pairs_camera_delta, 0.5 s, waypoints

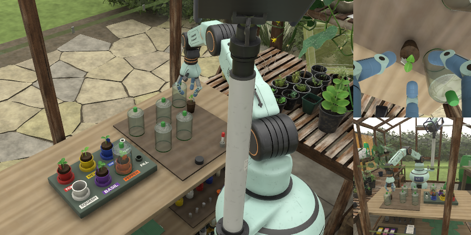R 60 -122 1723, -1 80 60, -68 -44 58, 50, tips 0 -33 147, 29 17 147, -29 17 147. Base. Camera 1076, 1 -80 -60

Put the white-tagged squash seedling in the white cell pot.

position x=+8 y=-3 z=+14 rotation rx=+0.4 ry=+0.0 rz=-0.1 grip=-1 thumb thumb_x=+0 thumb_y=+1 thumb_z=+0 index index_x=+0 index_y=+0 index_z=+0 middle middle_x=+0 middle_y=+0 middle_z=+0 | base forward=+0 left=+0 turn_left=+0.0
